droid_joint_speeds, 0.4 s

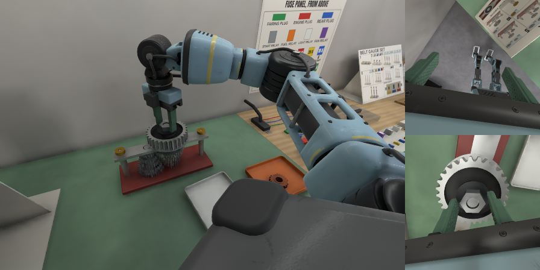R joints 130 58 -97 87 -83 96 -59, 535 -400 182, 1 -1 -100, -100 4 -1, 50. L joints 5 144 44 95 141 -94 37, 426 260 398, 0 0 -100, 0 -100 0, 110. Torso joints 429. Base. Head -54 36. Camera 154 -71 494, 48 -65 -58, -81 -59 0

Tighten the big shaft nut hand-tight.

[-0.07, 0.01, 0.10, -0.01, -0.03, 0.04, -2.02, 0.54, 0.00, 0.00, 0.00, 0.00, 0.00, 0.00, 0.00, 0.00, 0.000, 0.000, 0.000, 0.000, 0.00, 0.00]
